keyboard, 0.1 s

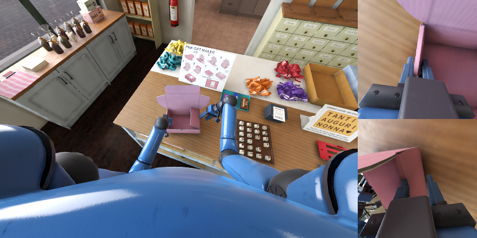R 178 738 421, -50 86 3, 86 50 -6, 41. L -87 783 429, 4 81 59, 100 -1 -7, 19. Base. Camera 828, 0 88 48, 100 0 0

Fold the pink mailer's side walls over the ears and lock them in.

R> z7 L> f1 x10
